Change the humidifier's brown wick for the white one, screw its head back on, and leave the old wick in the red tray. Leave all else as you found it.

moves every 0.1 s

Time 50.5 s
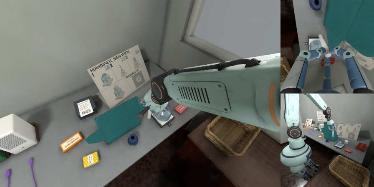C551 R513623328489593535474464590013t500486646i513507647m486508646e548515240 E517550

R546492539501510499500
R544495536501510499500
R539497533501509499500
R530499525501506499500
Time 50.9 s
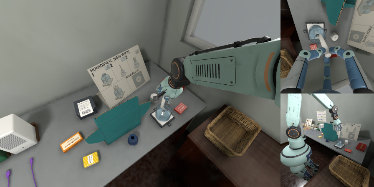C551 R530621343494593536486463592013t500486646i513507647m486508646e549517246 E517550

R520500517501504499500
R510500508
hold
hold
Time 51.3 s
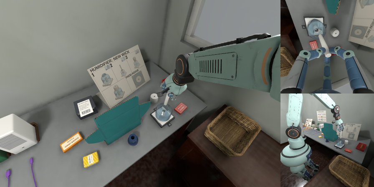C551 R534621346496593537488463592013t500486646i513507647m486508646e550518249 E517550

hold
hold
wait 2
R500510500499501500500
R500520499
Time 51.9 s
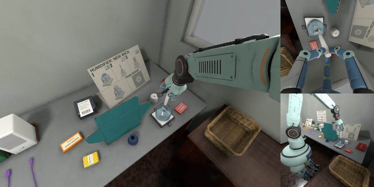C551 R534621346496593537488463592013t500486646i513507647m486508646e550519250 E517550

R500526499498500500500
R500526499497500500500
R500522500
R500517500
